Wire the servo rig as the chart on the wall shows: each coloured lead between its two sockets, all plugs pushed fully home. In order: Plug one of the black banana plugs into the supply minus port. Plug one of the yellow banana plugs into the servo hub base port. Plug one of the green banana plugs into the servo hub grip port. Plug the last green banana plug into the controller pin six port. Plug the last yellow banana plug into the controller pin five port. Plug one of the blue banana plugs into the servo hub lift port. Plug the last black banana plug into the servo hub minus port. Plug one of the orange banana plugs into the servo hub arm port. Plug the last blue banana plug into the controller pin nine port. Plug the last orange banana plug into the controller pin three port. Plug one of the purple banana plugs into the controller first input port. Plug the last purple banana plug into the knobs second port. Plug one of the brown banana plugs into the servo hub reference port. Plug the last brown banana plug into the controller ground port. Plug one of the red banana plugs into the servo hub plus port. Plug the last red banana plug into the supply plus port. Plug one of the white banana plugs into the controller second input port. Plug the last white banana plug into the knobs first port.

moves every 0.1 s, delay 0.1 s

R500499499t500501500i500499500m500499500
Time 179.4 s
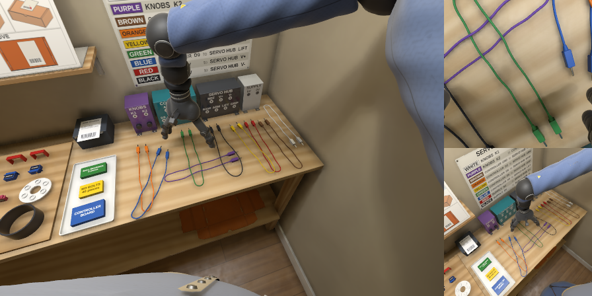C549 R471631377500600499405500532152t500408677i515590678m485590678e570510351 E518549

R499495499t500509500i500491500m500491500
R499490499t500512500i500488500m500488500
R499490499t500511500i500489500m500489500
Rt500509499i500490499m500490499
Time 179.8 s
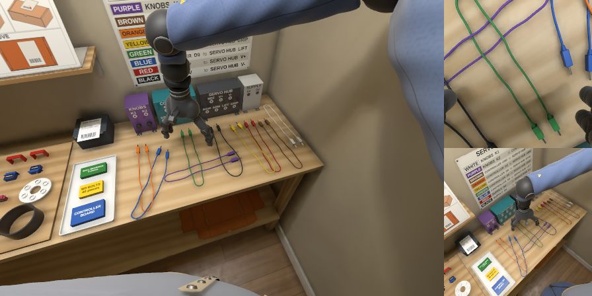C549 R471628377500600500405500532139t500418677i515580679m485580679e570509350 E518549

Rt500507500i500489500m500489500
Rt500506500i500489500m500489500
Rt500506500i500489500m500489500
Rt500507500i500489500m500489500
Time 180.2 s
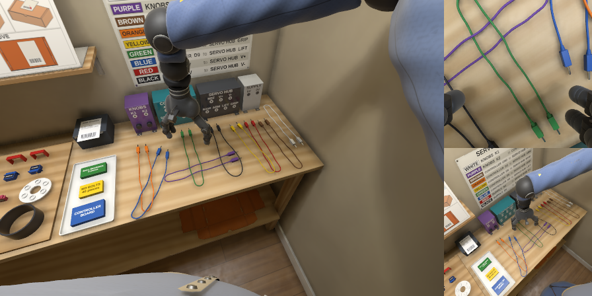C549 R471628377500600499405500532118t500427677i515568678m485568678e570508350 E518549

R500498499t500507500i500489500m500489500
R499498499t500508500i500489500m500489500
R499498499t500508500i500489500m500489500
Rt500509500i500488500m500488500
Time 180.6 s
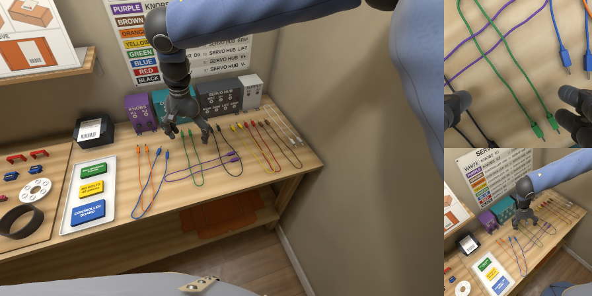C549 R471628377500600499405500532097t500435677i515555678m485555678e570508350 E518549

Rt500509500i500488500m500488500
Rt500509500i500488500m500488500
Rt500509500i500488500m500488500
Rt500510500i500488500m500488500
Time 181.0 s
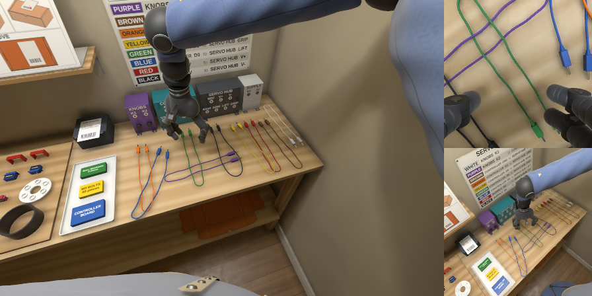C549 R471628377500600499405500532072t500446677i515541678m485541678e570508350 E518549

R499496499t500511500i500487500m500487500e500498500
R499492499t500512500i500487500m500487500e500493500
R500488499t500512500i500488500m500488500e500490501
R500485499t500513500i500494500m500494500e501488501
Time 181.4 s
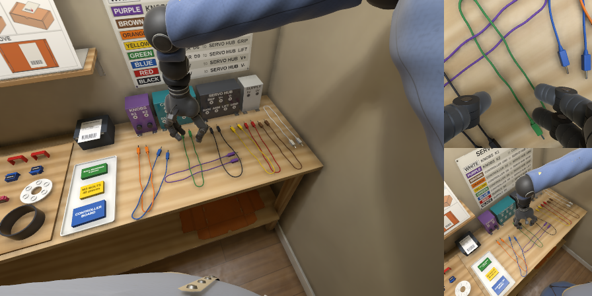C549 R471628377500600499405500532045t500459677i515526678m485526678e570508350 E518549

R499482499t500513500i500495500m500495500e500485501
R499478499t500513500e500481500
R500475499t500503499i500496499m500496499e501479500
R500473499t500510496i500491497m500491497e501478499
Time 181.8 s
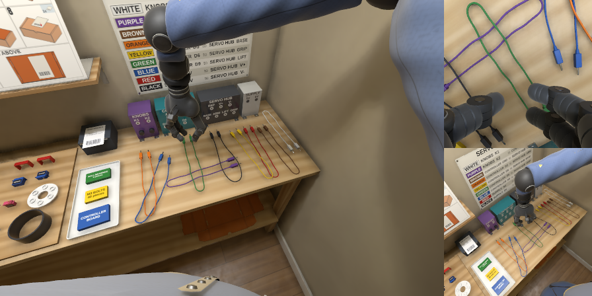C549 R471627377500600499405500532024t500474677i515520678m485520678e570509350 E518549

R499477499t500503499i500498499m500498499e500481500
R499479499t500512497i500494498m500494498e500483501
R500479500t500516495i500490496m500490496e500482501
R500479500t500499501i500504501m500504501e500481500
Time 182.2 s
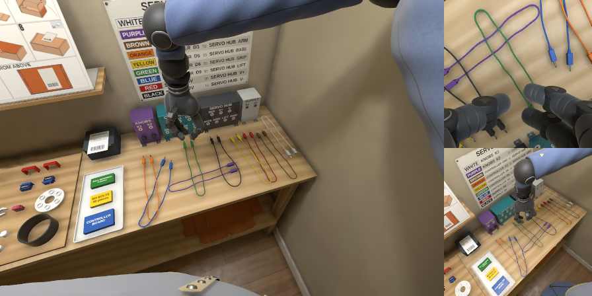C549 R471626377500600499405500532010t500482674i515515676m485515676e571508350 E518549

R499481499t500494503e500483500
R499481499e500484501
R499479499e500482501
R499479499e500481501
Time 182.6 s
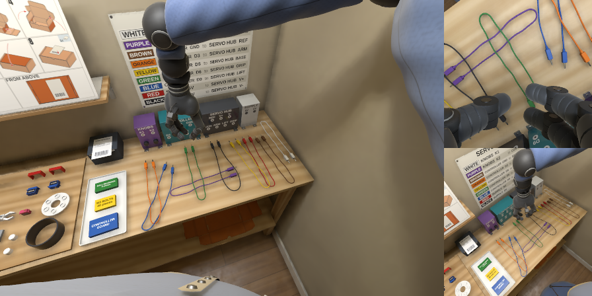C549 R471626377500600499405500532016t500480676i515518677m485518677e570508350 E518549

R500479499e500481501
R500478499e501480500
R499478499e501481500
R499479499e500483501
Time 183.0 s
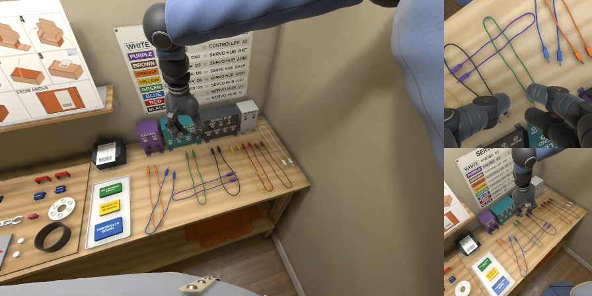C549 R471626377500600499405500532017t500480676i515519678m485519678e570508350 E518549

R499478499e500481501
R499477499e500480500
R500480499e501482500
R500482499e501484501
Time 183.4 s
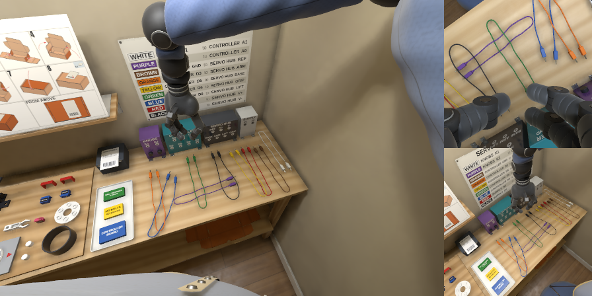C549 R471626377500600499405500532017t500480676i515519678m485519678e570507349 E518549

R499480499e500482501
R499478499e500481500
R499480499e501483500
R500482499e501485501
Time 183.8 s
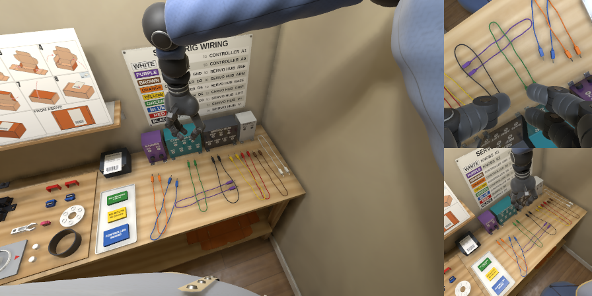C549 R471626377500600499405500532017t500480676i515519678m485519678e570507349 E518549

R500481499e500483501
R499478499e500481500
R499480499e500483501
R499480499e500483501
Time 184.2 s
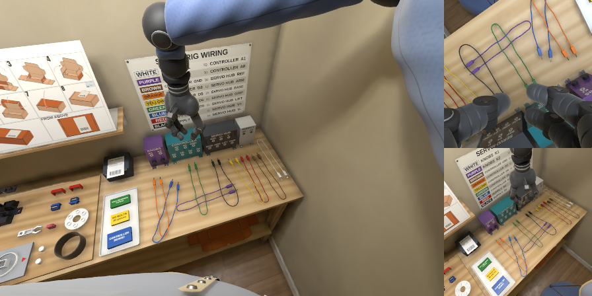C549 R471626377500600499405500532017t500480676i515519678m485519678e570507349 E518549

R499479499e500482501
R499478499e501480500
R500479499e501481500
R500480498e501483501
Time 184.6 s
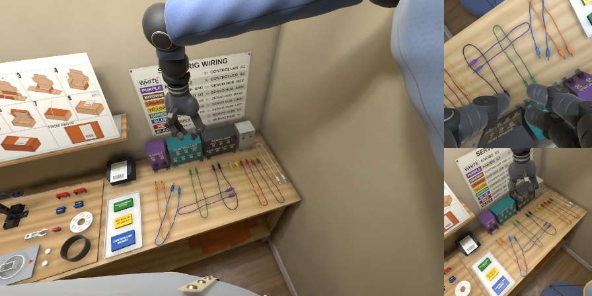C549 R471626377500600499405500532017t500480676i515519678m485519678e570508349 E518549

R499481498e500483501
R499483499e500484501
R499486499e500487502
R499490499e500491501
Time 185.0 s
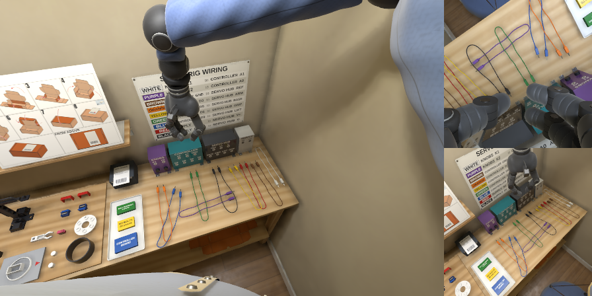C549 R471627377500600499405500532017t500480676i515519678m485519678e570508350 E518549

R499494499
hold
hold
hold
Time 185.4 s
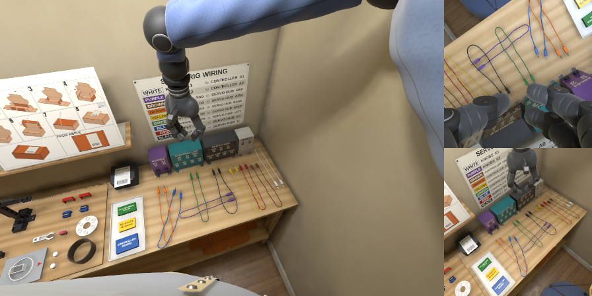C549 R471627377500600499405500532017t500480676i515519678m485519678e570507350 E518549

hold
B498500503
B495500511
R499498498 B491499521
B486498530
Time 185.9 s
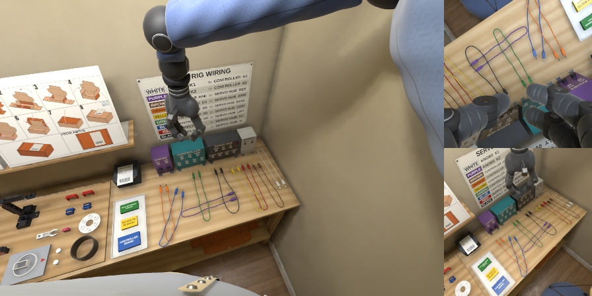C549 R470627376500600499405500532017t500480676i515519678m485519678e571507349 E518549

B481498539
B477498548
B474497555
B470496562
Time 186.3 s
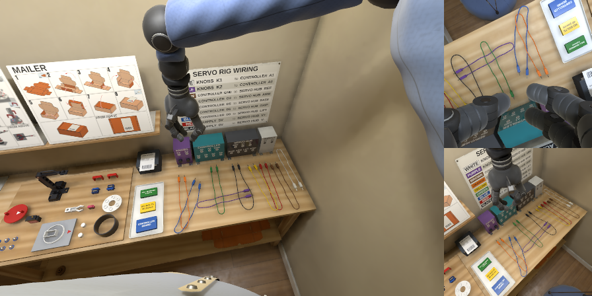C549 R470627376500600499405500532017t500480676i515519678m485519678e573507349 E518549

B468496568
B466496573
B464495576
B463495578
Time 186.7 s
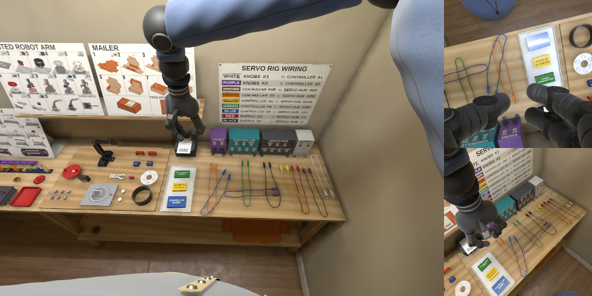C549 R471627376500600499405500532017t500480676i515519678m485519678e575507349 E518549

B462495579
B462495578
B464495577
B465495574
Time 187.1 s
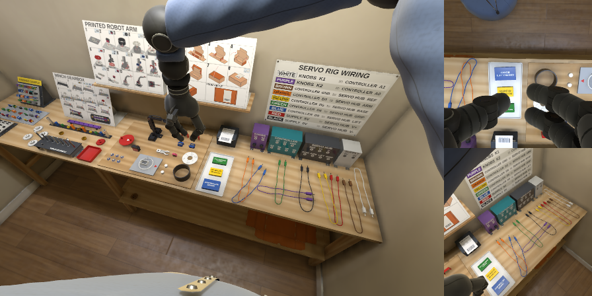C549 R471627377500600499405500532017t500480676i515519678m485519678e575507349 E518549

B467496570
B470496565
B472497558
B475498551
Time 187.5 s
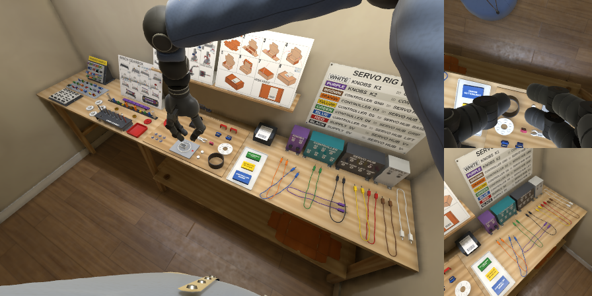C549 R471627377500600499405500532017t500480676i515519678m485519678e574507350 E518549

B480498543
B484498534
B488498525
B493499515
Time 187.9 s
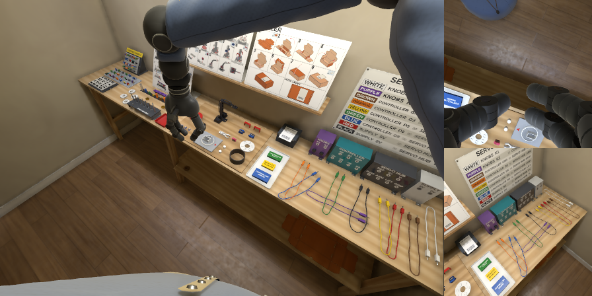C549 R471627377500600499405500532017t500480676i515519678m485519678e572507350 E518549

hold
hold
hold
hold
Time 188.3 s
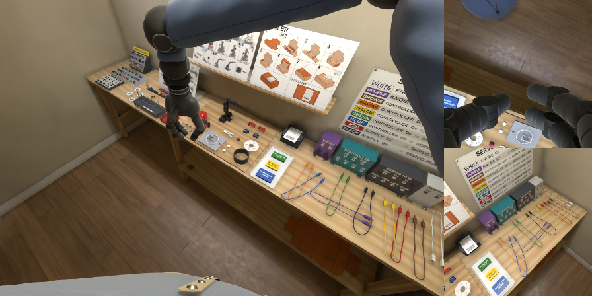C549 R471627377500600499405500532017t500480676i515519678m485519678e570507350 E518549

hold
E497500
E480498
E451496
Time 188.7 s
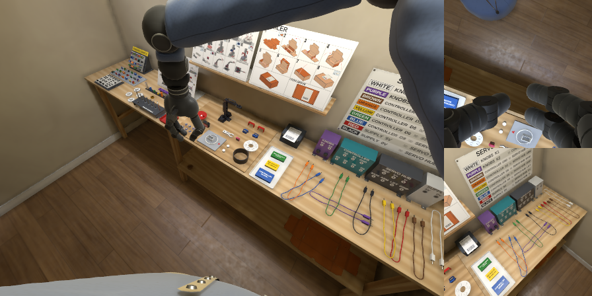C549 R469627376500600499405500531017t500480676i515519678m485519678e569507350 E518549

E417494
E389491
E372490
E371490
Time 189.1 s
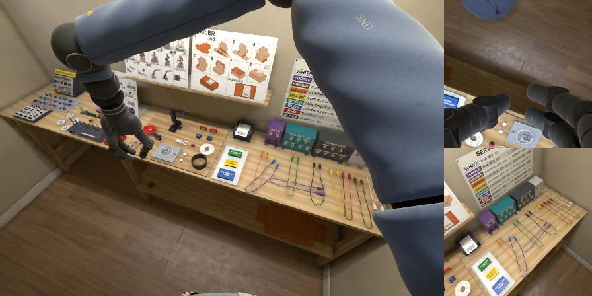C548 R420628355500600499400500495017t500480676i515519678m485519678e522508366 E497547

E385491
E413493
E448496
hold
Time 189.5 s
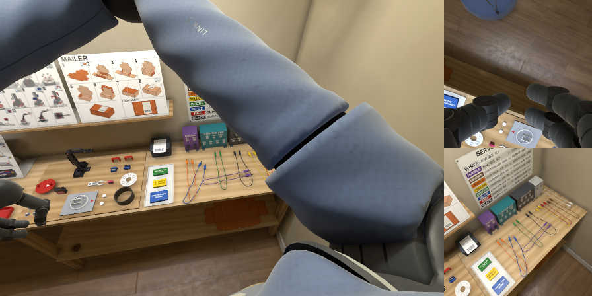C545 R372628302500600499414500449017t500480676i515519678m485519678e458509359 E469545

hold
hold
hold
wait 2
R504505507499498502500
